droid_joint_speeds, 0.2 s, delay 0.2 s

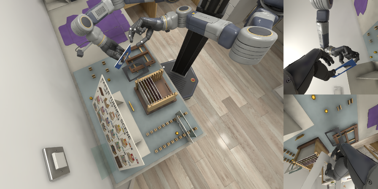R joints 62 79 -70 71 112 -109 121, 471 -275 237, 4 95 -31, -35 -27 -89, 12, tips 18 27 107, 18 64 108, 6 45 64, -10 42 58, -22 41 52. L joints -16 106 -106 104 11 -70 44, 403 -245 330, 93 -17 -33, 7 95 -30, 18, tips 15 -30 124, 24 -63 125, 6 -63 125, -10 -40 66, -21 -39 59. Torso joints 570. Base. Camera 760 -16 813, -29 -16 -94, -47 88 -1

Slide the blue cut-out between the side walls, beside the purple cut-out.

[0.01, 0.01, -0.01, 0.01, 0.01, 0.01, 0.00, 1.00, 0.000, 0.000, 0.000, 0.000, 0.000, 0.000, 0.000, 0.000, 0.000, 0.000, 0.000, 0.000, 0.000, 0.000, 0.000, 0.00, 0.00, 0.00, 0.00, 0.00, 0.00, 0.00, 0.81, 0.000, 0.000, 0.000, 0.000, 0.000, 0.000, 0.000, 0.000, 0.000, 0.000, 0.000, 0.000, 0.000, 0.000, 0.000, -0.001, 0.000, 0.000, 0.00]
